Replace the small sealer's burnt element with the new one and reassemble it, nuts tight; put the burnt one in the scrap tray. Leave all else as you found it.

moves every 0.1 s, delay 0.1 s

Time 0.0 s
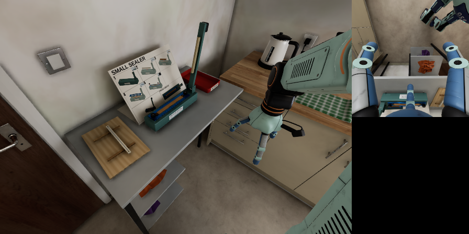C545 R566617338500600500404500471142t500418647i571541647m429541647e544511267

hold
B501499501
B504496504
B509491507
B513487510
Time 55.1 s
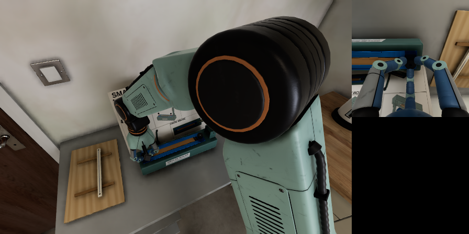C545 R467638339500600500400500502019t500483646i516508646m485509646e516523289

R500499500499447500500
R500500500500445500500
R500500500500446500500
R500499500500446500500
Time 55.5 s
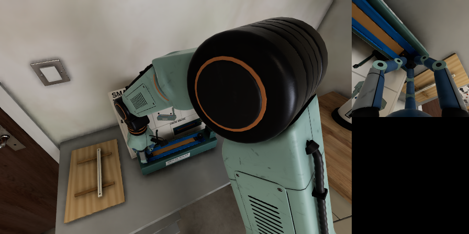C545 R467638339500600500430500429019t500483646i516508646m485509646e516523289

R500499500500447500500
R500500500500447500500
R500500500500447500500
R500499500500449500500
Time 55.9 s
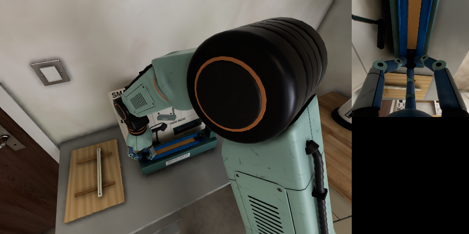C545 R467638339500600500504500400019t500483646i517508646m485509646e516523289

R500500500500468500500
R500500500500490500500
Rt500506498i492492496m508497497
Rt500505498i493493497m506498498
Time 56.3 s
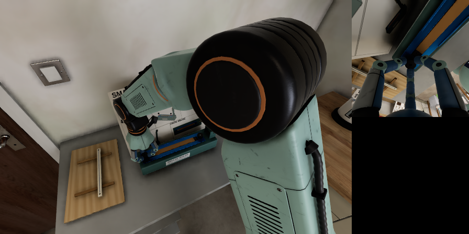C545 R467638339500600500551500414019t500482646i517508646m485509646e516523289

Rt500504498i495495497m505499498
Rt500502499i498498499m502500499
R500500501t500499500i501500500m499500500
Rt500497500i502501500m497501500
Rt500496500i503501500m497502500
hold
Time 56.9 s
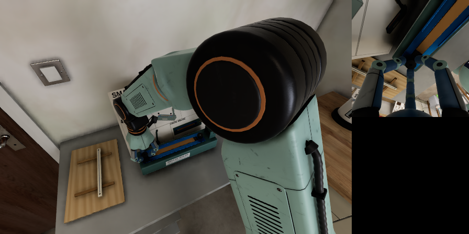C545 R467638339500600500550500414024t500480646i519509647m483510646e516523289

Ri502502500
Rt500499500m499501500
R500500500500504500500t500499500m498501500
R500500500500523500500
R500501500500543500500
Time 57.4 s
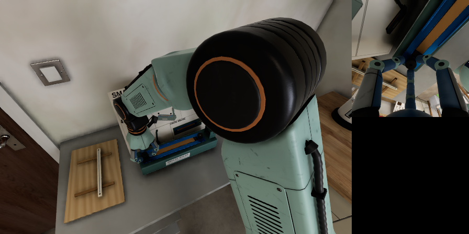C545 R467638339500600500548500412030t500477646i521511647m481512646e516523289

R501501500500552500500
R501500500501553500500
R500500500501553500500t500499500
R500500499500554500500
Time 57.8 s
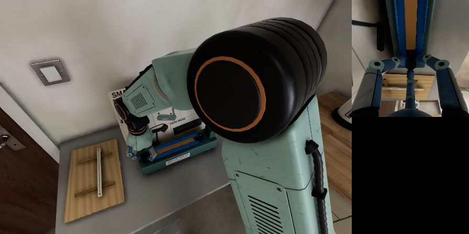C545 R467638339500600500478500402031t500477646i521511647m480512646e516523289

R500500499500554500500
R500500500500554500500
R500500500500554500500
R500500500500553500500
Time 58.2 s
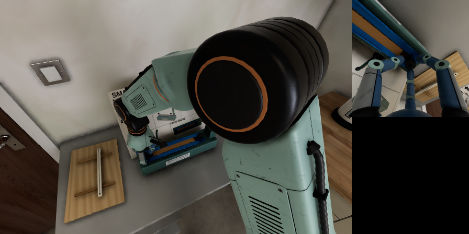C545 R467638339500600500413500450032t500476646i521511647m480512646e516523289

R500500500500554500500
R500500499500554500500
R500500499500554500500
R500500500500553501500
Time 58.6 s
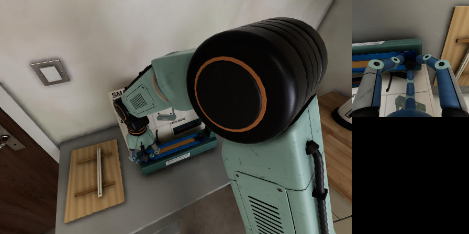C545 R467638338501600500404500530032t500476646i521511647m480512646e516523289

R500500500500553501500
R500500500500554500500
R500500500500553500500
R499500500500554500500
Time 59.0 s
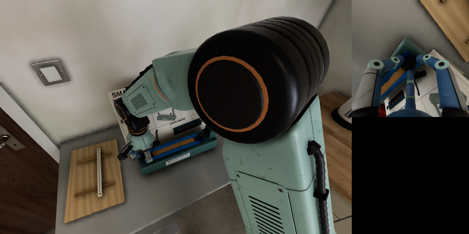C545 R467638338500600500456500590032t500476646i521511647m480512646e516523289

R500500500500554500500
R500500500500555500500
R500500500500553500500
R499500500500553500500
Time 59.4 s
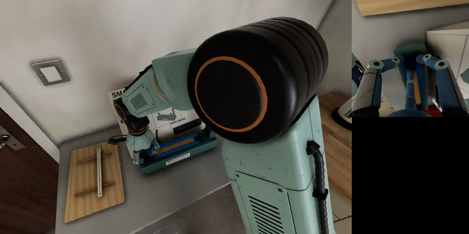C545 R467638338500600500537500593032t500476646i521511647m480512646e516523289

R499500500500554500500
R500500500500554500500
R500500501500553500500
R500500501500553500500t500504500i494498499m503498500
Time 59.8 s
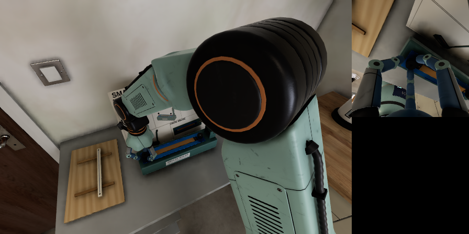C545 R467638338500600500593500536032t500476646i521511647m480512646e516523289

R500500500500554500500
R500500500500550499500t500504501i495498500m503498501
R500500500500530499500t500504500i500501500m504498500
R500500500501507500500t500505500i500501500m504498500
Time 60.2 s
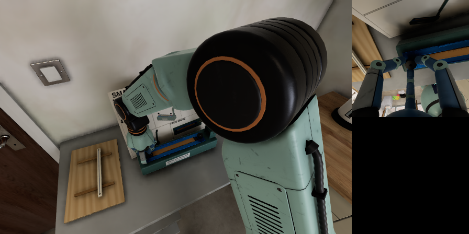C545 R467638339500600500591500459025t500480646i517510647m482511646e516523289

R500500499500479500500t500505500m505497500
R500500499500456500500t500501499i497499499m502498499
R500500500500447500500t500504498i493495497m506497497
R500500500500446500500t500507496i489493495m510495494
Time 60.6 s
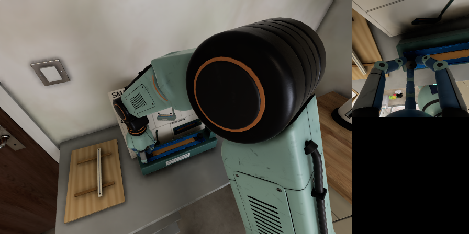C545 R467638338500600500598500482022t500483647i518511647m484509648e516523289

R500500500500446500500t500509496i489492494m512495494
R500500500500446500500t500508496
R500499500500446500500
R500499500500447500500i490493495
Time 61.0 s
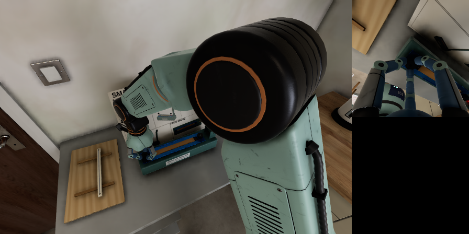C545 R467638338500600500579500561019t500483646i516510646m484508647e516523289

R500499500499446500500
R500499500499447500500
R500500500500446500500
R500499500500446500500
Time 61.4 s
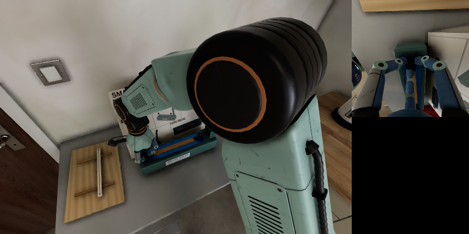C545 R467638338500600500511500599019t500483646i516510646m484508647e516523289

R500499500500446500500
R500500500500447500500
R500499500500445500500
R500499500499446500500
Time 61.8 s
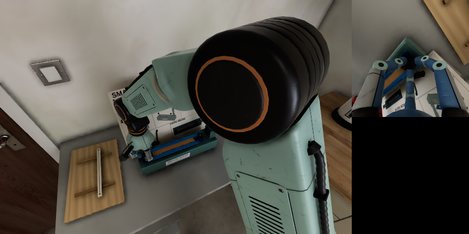C545 R467638338500600500434500575019t500483646i516510646m484508647e516523289

R500500500500446500500
R500500500500447500500
R500499500500446500500
R499499500500446500500i491493495m512496494
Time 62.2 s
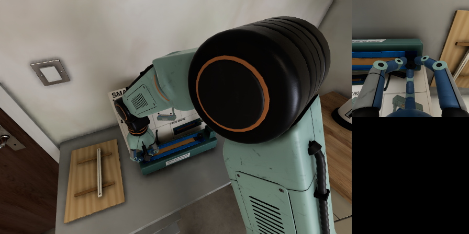C545 R468638339500600500400500503019t500483646i516509646m484508646e516523289

R499499500500446500500
R500499500500445499500
R500499500500445500500
R500500500500447500500
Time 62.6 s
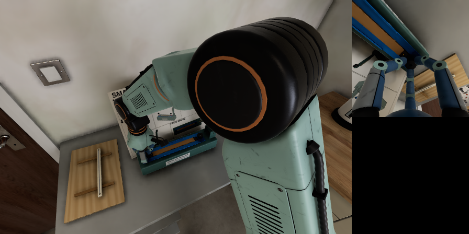C545 R467638339500600500430500428019t500483646i516509646m485509646e516523289

R500499500500447500500
R500499499500447500500
R500499499500447500500
R500499500500450500500
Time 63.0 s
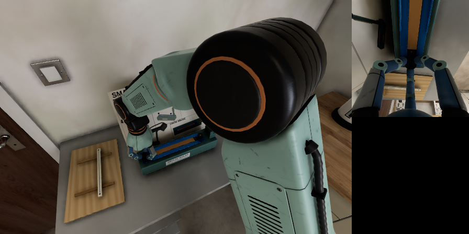C545 R467638339500600500505500400019t500483646i516509646m485509646e516523289

R500500500500469500500
R500499500500490500500
Rt500507497i492494496m509496496
Rt500506498i493496497m508497497
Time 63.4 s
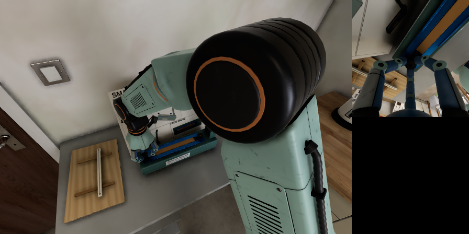C545 R467638339500600500551500414019t500483646i516509646m485509646e516523289

Rt500504499i495497498m506498498
Rt500501499i498499499m502499499
Rt500499500i501500500m499500500
Rt500497500i503501500m498501500
Rt500496500i503502500m497502500
hold
Rt500497500
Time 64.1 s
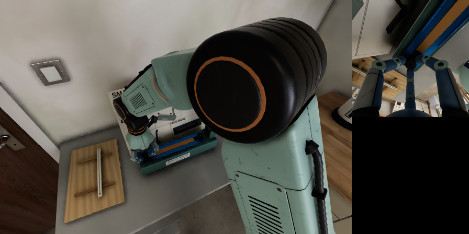C545 R467638339500600500551500414027t500479647i520511647m482510647e516523289

Rm498501500
R500500500500504500500
R500501500500523500500
R501501500500543500500
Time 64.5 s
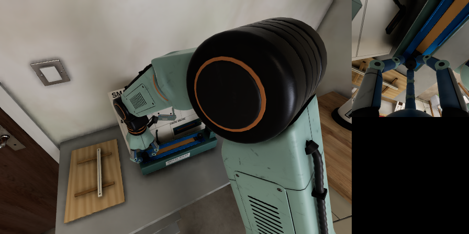C545 R467638339500600500544500410030t500477647i520511647m480512647e516523289

R501501500500552500500
R500500500501554500500
R500500500501555500500
R500500500500555500500
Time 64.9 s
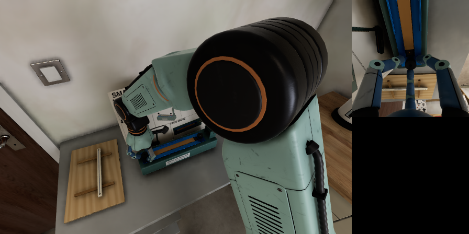C545 R467638339500600500468500405031t500477647i520511647m480512647e516523289

R500500500500555500500
R500500500500554500500
R500500499500554500500
R501500499500555500500
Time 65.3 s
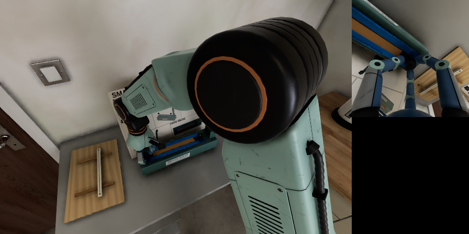C545 R467638339500600500409500459031t500477647i520511647m480512647e516523289

R500500500500555500500
R500500500500553500500
R500500500500554500500
R500500499500553500500
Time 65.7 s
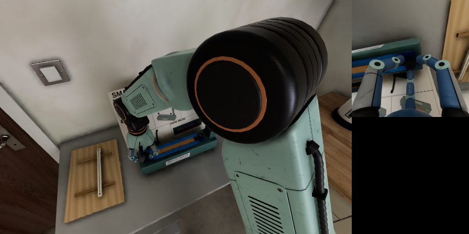C545 R468638338501600500408501540031t500477647i520511647m480512647e516523289

R500500499500554500500
R500500500500553500500
R499500500501554500500
R499500500501555500500
